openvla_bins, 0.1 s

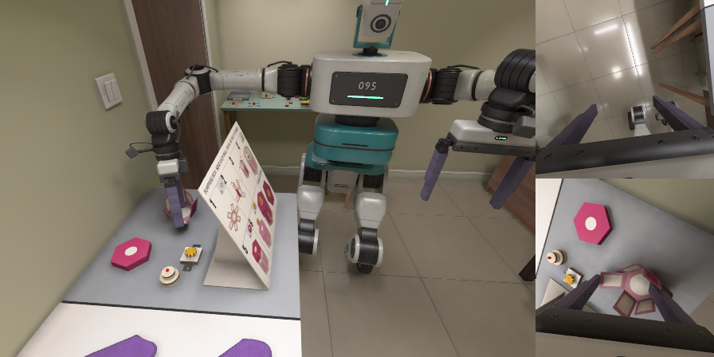R -256 100 735, 7 94 33, -27 -30 91, 113. L 421 42 551, 1 84 55, -98 -11 18, 128. Base. Camera 512, -1 -84 -55

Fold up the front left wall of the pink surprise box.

128 127 128 124 129 127 219 128 128 128 128 128 128 255 128 128 128
